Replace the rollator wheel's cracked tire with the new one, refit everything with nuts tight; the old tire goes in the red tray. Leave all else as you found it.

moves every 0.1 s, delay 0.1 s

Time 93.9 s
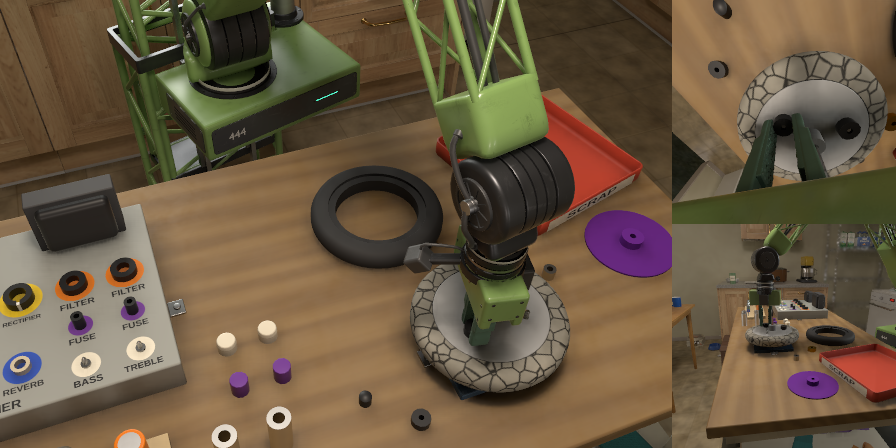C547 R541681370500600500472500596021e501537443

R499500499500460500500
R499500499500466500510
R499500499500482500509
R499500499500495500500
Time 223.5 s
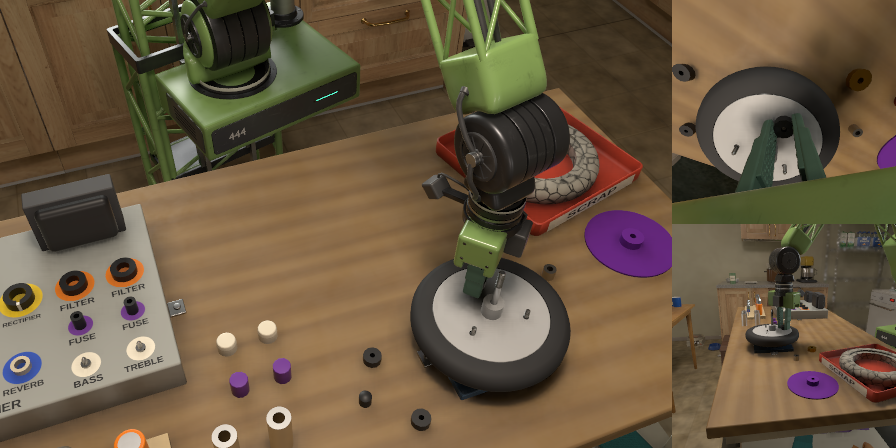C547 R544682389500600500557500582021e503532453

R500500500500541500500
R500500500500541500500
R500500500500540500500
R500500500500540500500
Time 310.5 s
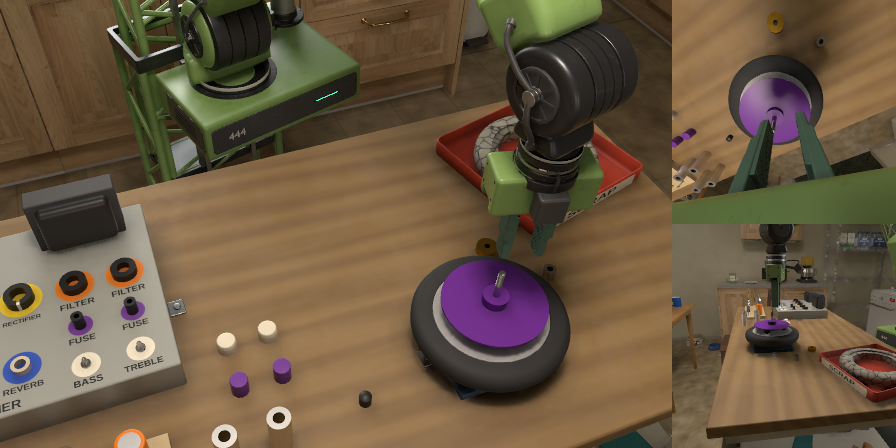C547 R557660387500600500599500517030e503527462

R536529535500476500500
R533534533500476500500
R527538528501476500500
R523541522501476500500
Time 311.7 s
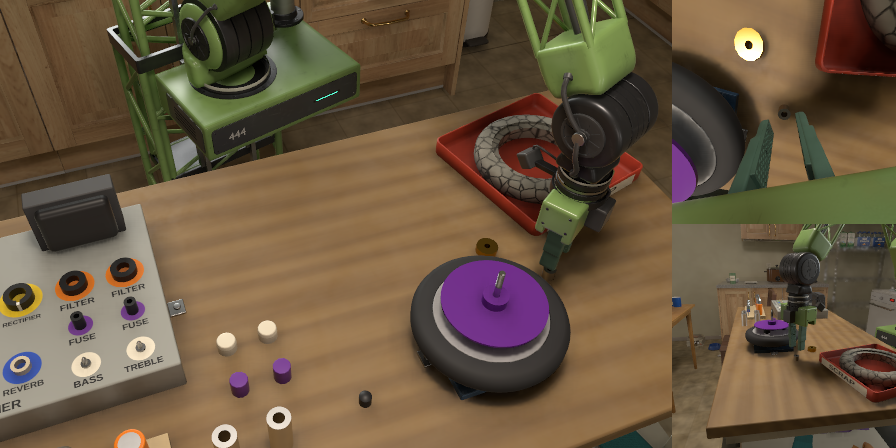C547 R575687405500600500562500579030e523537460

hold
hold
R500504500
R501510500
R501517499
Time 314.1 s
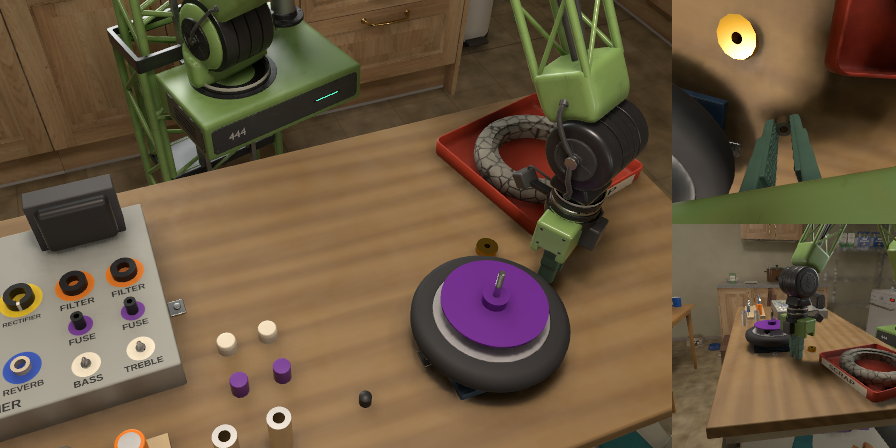C547 R575694405500600500561500579017e524539458

R486456486500483500500
R481456481500480500500
R477459477500478500500
R474461474500478500500
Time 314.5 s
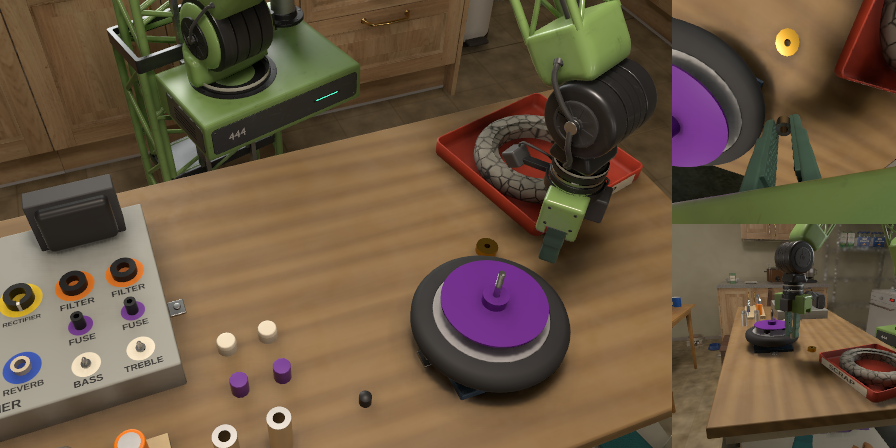C547 R568675398500600500538500592017e512531462

R471466471500478501500
R470469470500478500500
R471476471500478500500
R474484474500478500500
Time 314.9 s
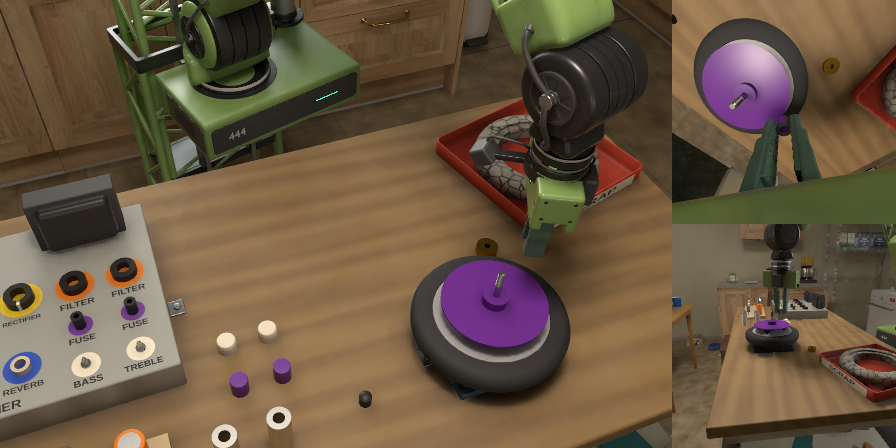C547 R556661386501600500505500600017e501527460

R481494481500478501500
R488502488500479501500
R494506494499484500500
R498505498499490500500
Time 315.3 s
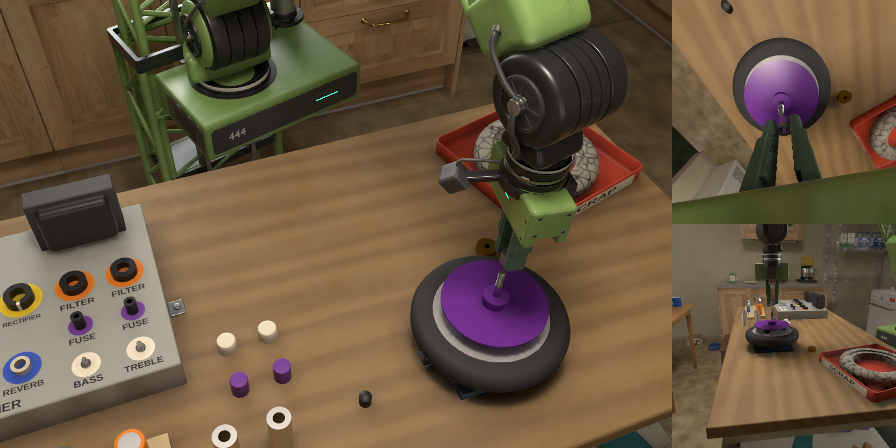C547 R548659378500600500474500596017e499528457

R500502500500495500500
hold
hold
R500500501
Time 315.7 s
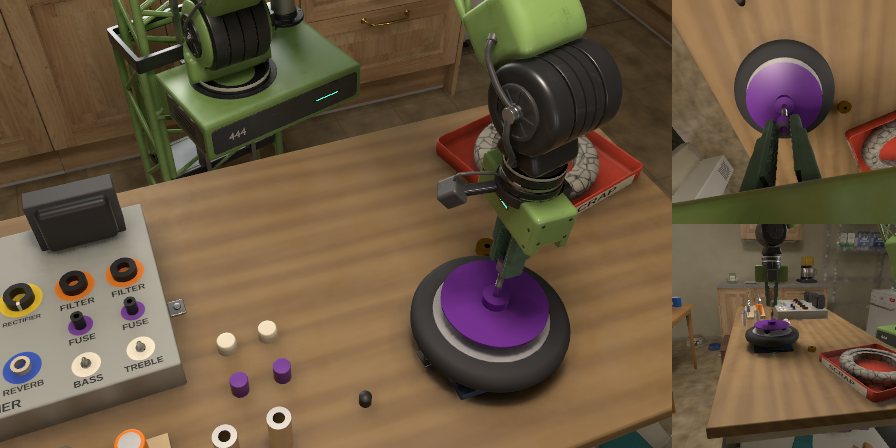C547 R548660378500600500467500595017e499528457

hold
hold
R501502500
R501505500
R500508500
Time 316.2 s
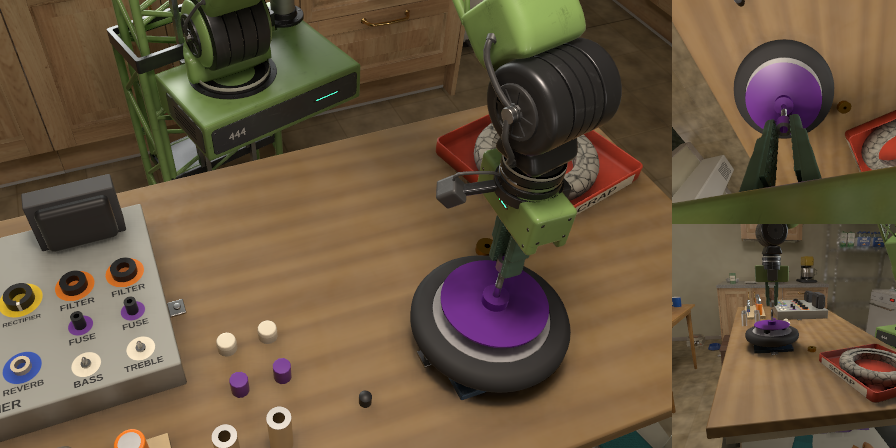C547 R548660378500600500467500595017e499528457

R500510500
R500513500
R500515500
R500513500
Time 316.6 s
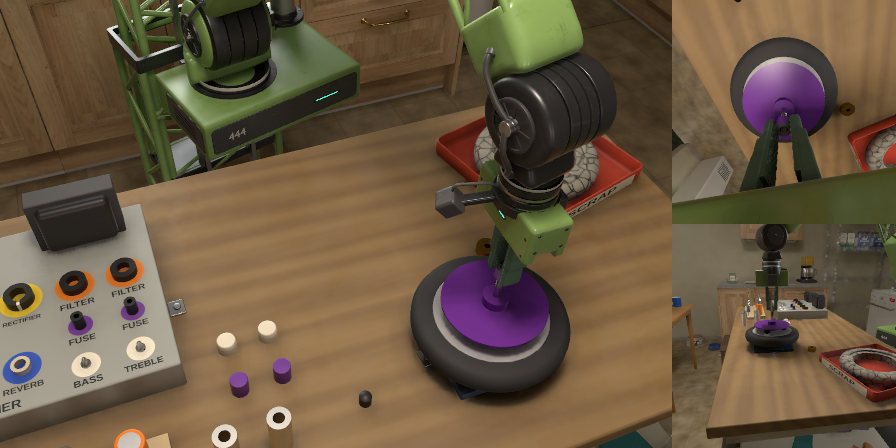C547 R548665378500600500467500595017e501530454

R500510500
R500506500
R500504500
hold
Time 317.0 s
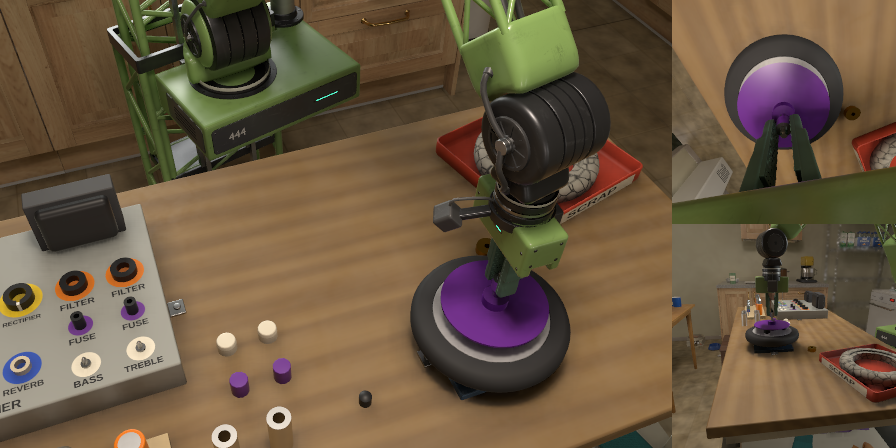C547 R548669378500600500468500595017e501531453

hold
hold
R500505500
R500509500
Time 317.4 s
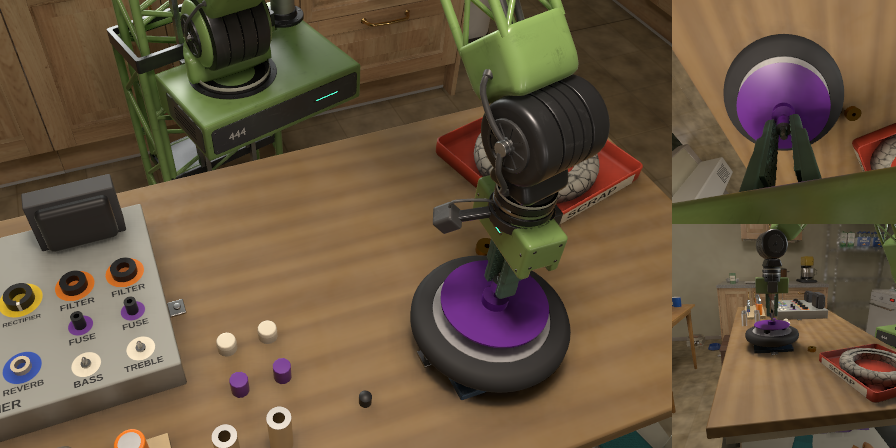C547 R548670378500600500468500595017e502531452

R500508500
R500505500
hold
hold
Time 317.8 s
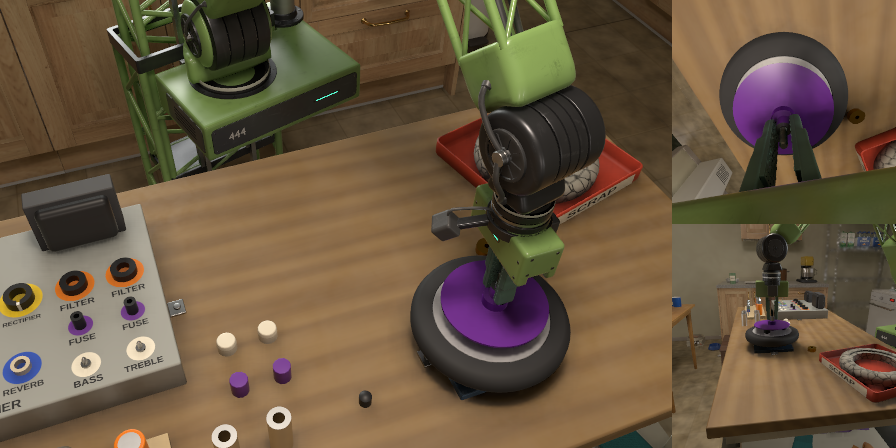C547 R548673378500600500468500595017e502532451

hold
R500501500500500500513
hold
hold
hold
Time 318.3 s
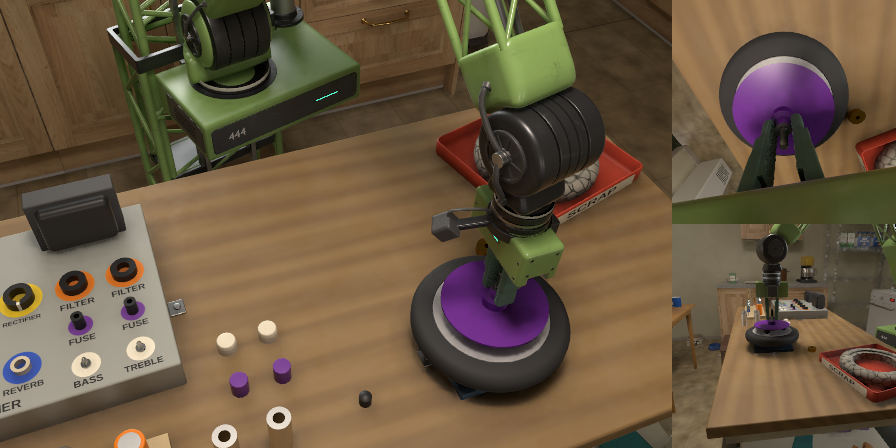C547 R548673378500600500468500595030e503532451

R500495500
R500487500
R500477500
R500468500
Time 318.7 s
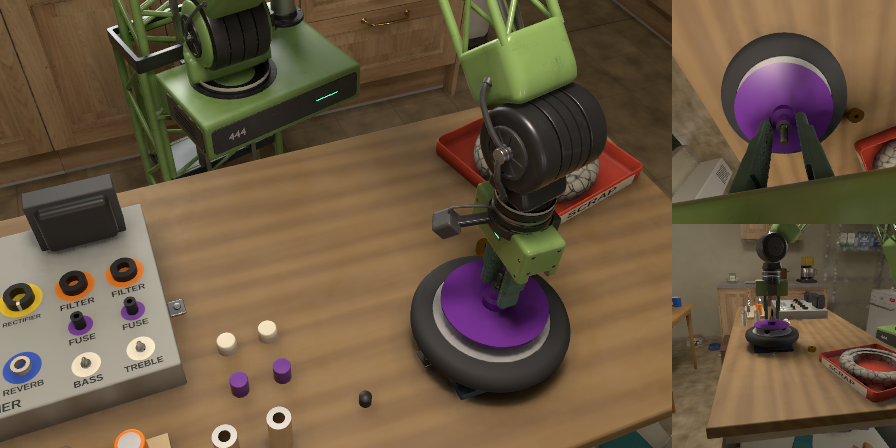C547 R548669378500600500468500595030e501530454

R501470509500500500512
R504481525500501500500
R507498539500502500500
R508513548500503500500
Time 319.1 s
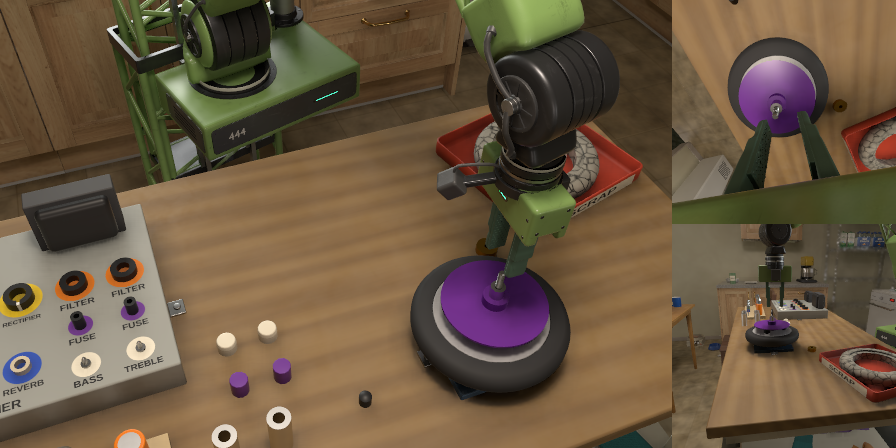C547 R549659385500600500469500595042e499525463

R509524550500503500500
R509531548500503500500
R507535543501503500500
R506539536501503500500
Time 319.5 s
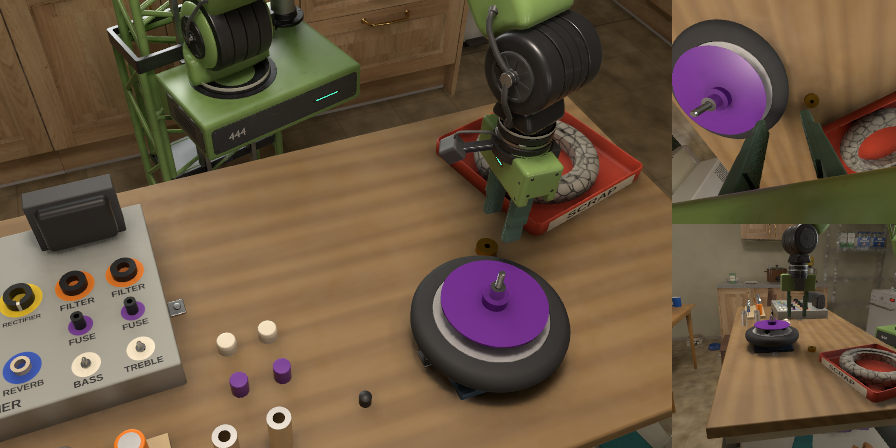C547 R553670406500600499473501596042e504524469

R505537526500503500500
R503529515500503500500
R501519506501503500500
R500512502
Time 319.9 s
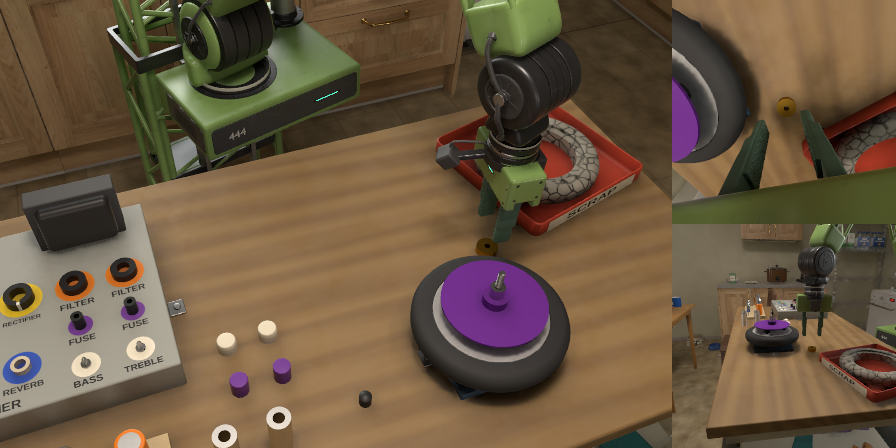C547 R554685416500600500477500597042e511527466

R500506500500501500500
hold
hold
hold
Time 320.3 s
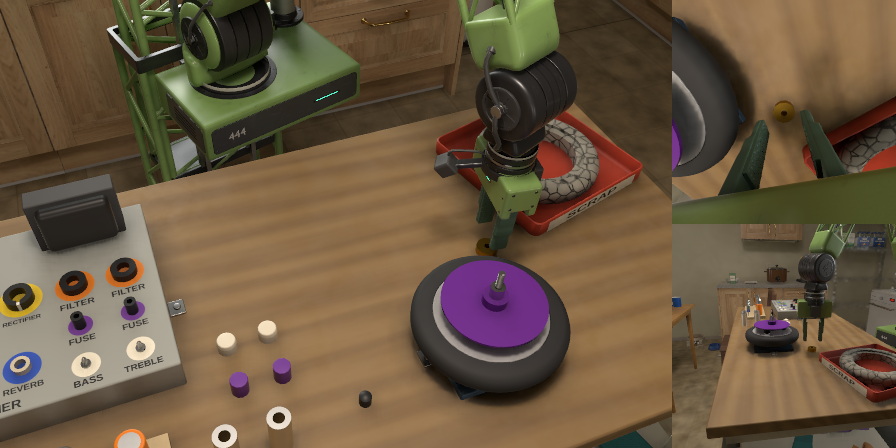C547 R555687416500600500479500598042e512528465

R500504500
R500510500
R500517500
R500520500
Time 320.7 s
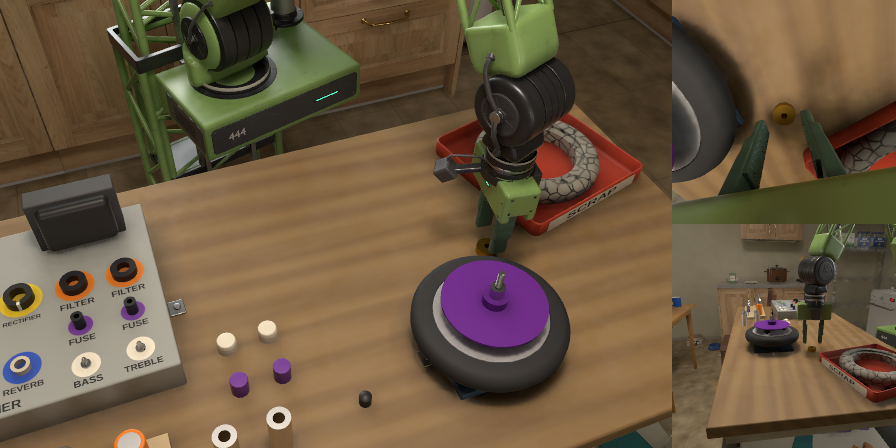C547 R555691416500600500479500598042e514530463

R500517500
R500511500
R500506500
R500504500
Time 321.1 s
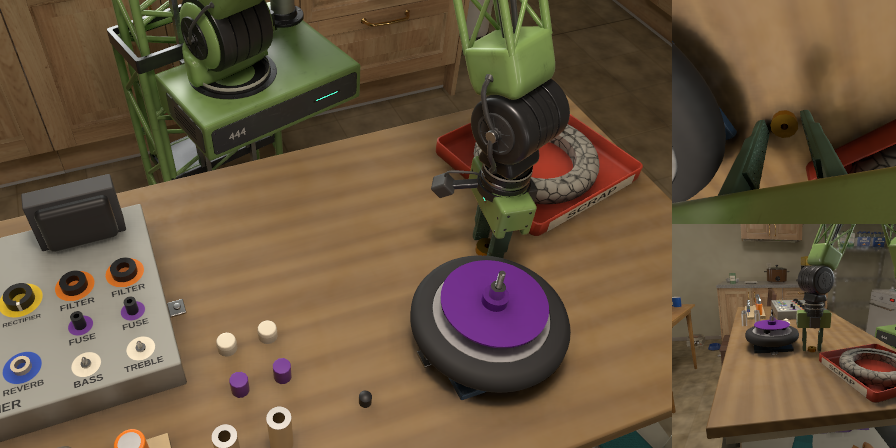C547 R555697416500600500479500598042e516533460

hold
hold
R500499500500500500460
R500500500500500500460
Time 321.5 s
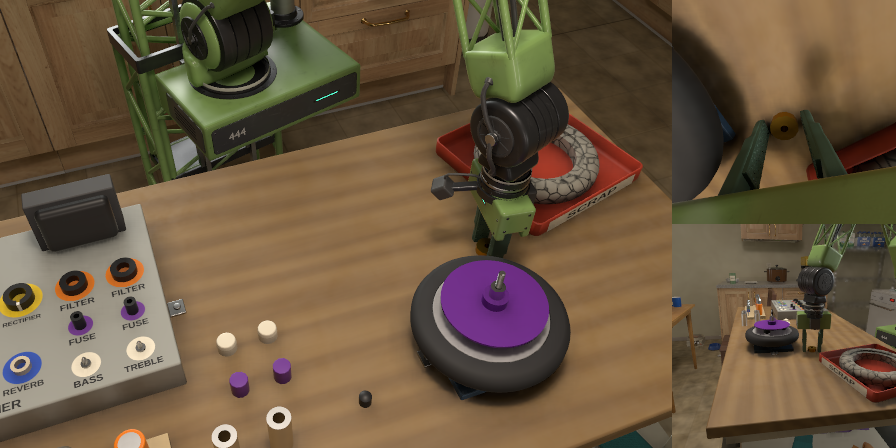C547 R555697416500600500479500598040e516534460

R500500500500500500460
hold
hold
hold
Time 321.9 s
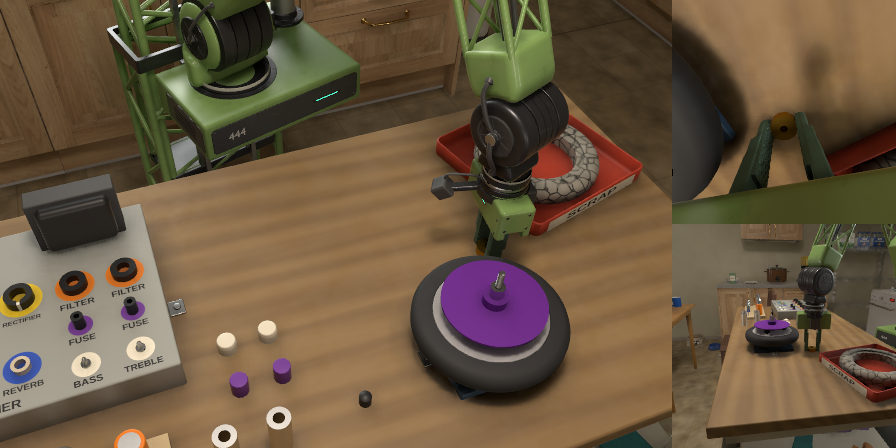C547 R555697416500600500479500598029e517534460

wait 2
R500496500
R500489499500498500500
R499474496500491500500
R498462491500482500500
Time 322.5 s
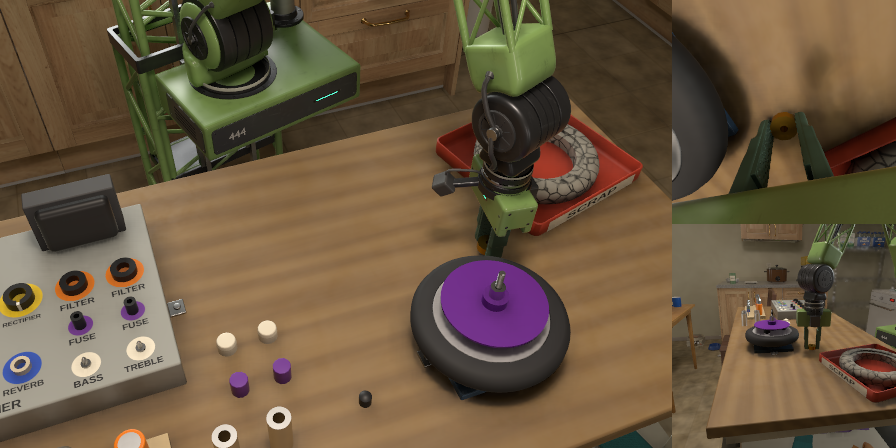C547 R555691415500600500473500596029e514531463

R496455483500472500500
R496455475500466500500
R495458468500464500500
R494462465500464500500
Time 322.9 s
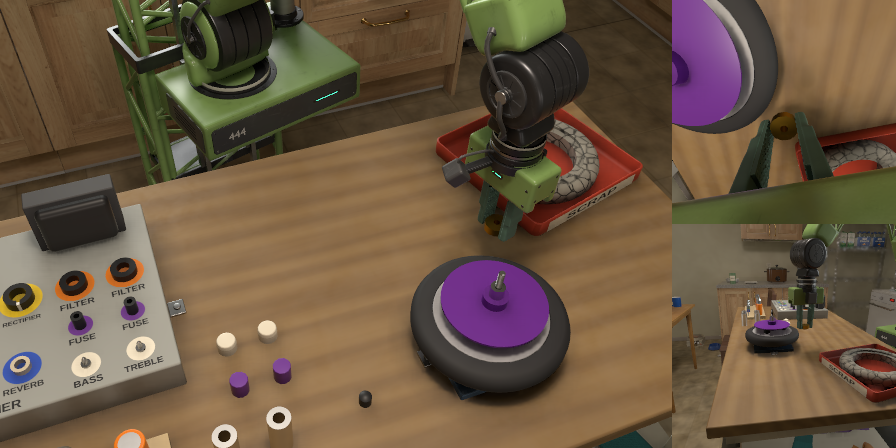C547 R553672406500600500432500573029e504524467

R493467461500464500500
R493470459500465500500
R493478459500465500500
R493484462500464500500
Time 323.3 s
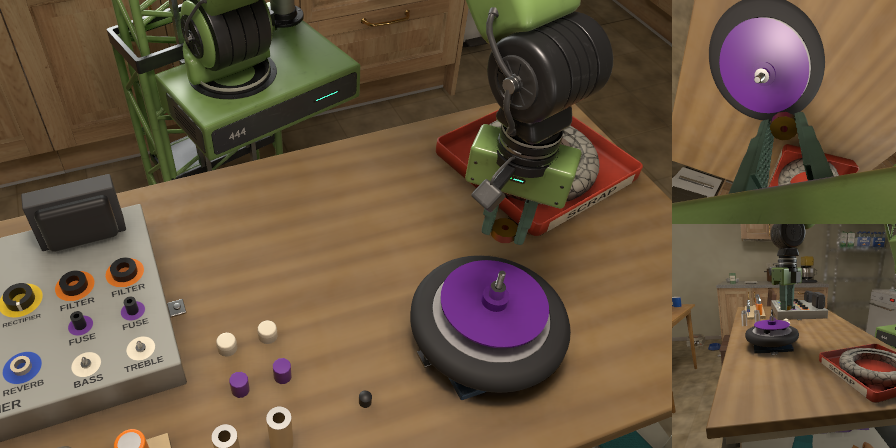C547 R550659388500600501404500528029e499525463

R495493470499464500500
R497502480499464500500
R498506489500469500500
R499505495500478500500
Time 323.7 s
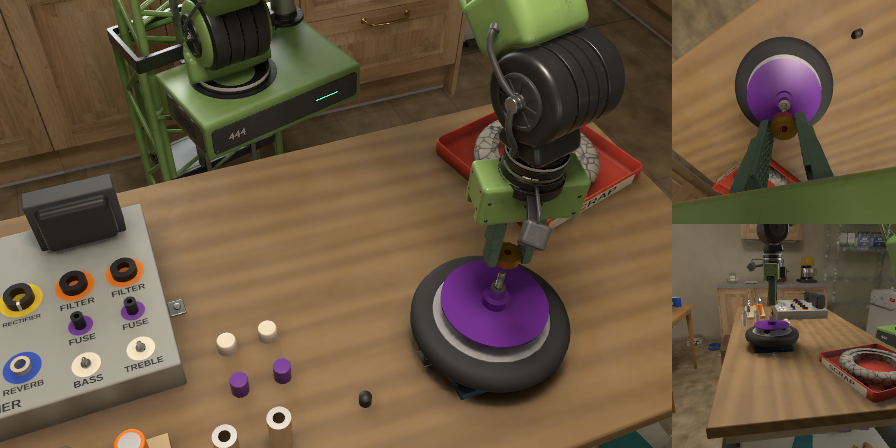C547 R548659378500600500403500477029e499527458

R500503500500488500500
hold
hold
hold
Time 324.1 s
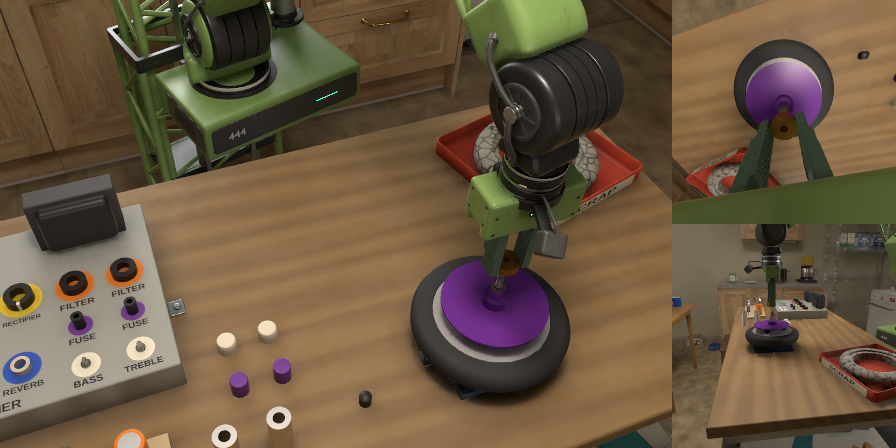C547 R548660378500600500406500467029e499528457

R500502500
R500505500
R500508500
R500509500
R500512500
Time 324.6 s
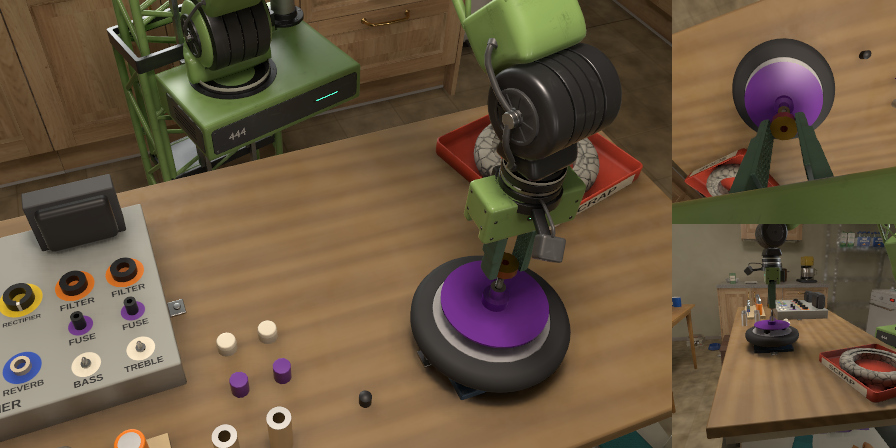C547 R548662378500600500406500467029e500529456

R500513500
R500511500
R500508500
R500504500
